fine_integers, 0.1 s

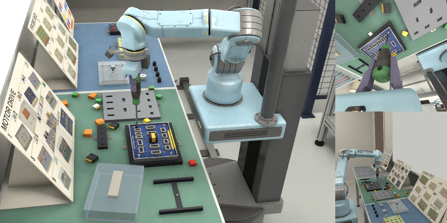R 443 268 194, -3 2 -100, -37 -93 0, 31. Base. Camera 562 1447 852, -16 -82 -54, -99 16 4
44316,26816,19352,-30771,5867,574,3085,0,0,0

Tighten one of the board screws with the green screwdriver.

44384,26845,19141,-30747,5813,467,42,-1,6,0
